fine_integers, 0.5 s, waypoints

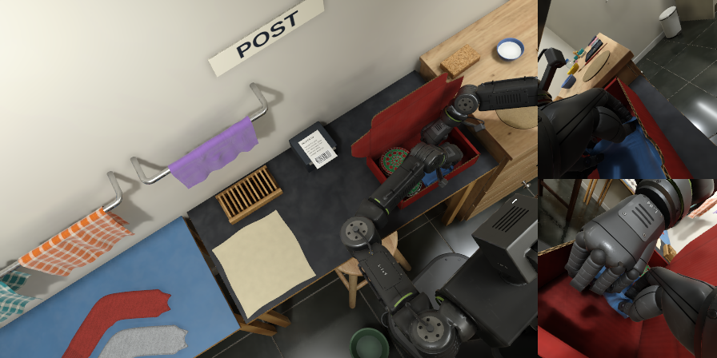R 431 -259 40, 0 2 -100, 22 98 2, 0, tips 14 36 103, 14 49 106, 3 45 104, -11 41 102, -23 43 92. L 355 -242 40, -1 -1 -100, 22 98 -1, 0, tips 14 -36 102, 16 -50 105, 4 -47 105, -11 -44 103, -23 -45 92. Base. Camera 138 340 1502, 38 -10 -92, -67 -72 -19
43121,-25935,4016,3412,31217,373,0,1423,3587,10281,1427,4858,10585,332,4497,10397,-1088,4112,10237,-2326,4312,9203,35527,-24167,4027,-3410,-31176,203,0,1355,-3637,10245,1595,-4985,10532,377,-4744,10458,-1105,-4398,10274,-2343,-4504,9205,0,0,0

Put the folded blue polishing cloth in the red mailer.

42987,-26621,3725,3419,31220,305,0,1622,5687,9281,1618,3236,9954,419,4036,10162,-1088,4105,10238,-2320,4308,9203,35401,-24858,3748,-3400,-31211,257,0,1616,-5588,9231,1645,-3550,9985,353,-4226,10149,-1094,-4337,10249,-2337,-4497,9204,-1,1,0
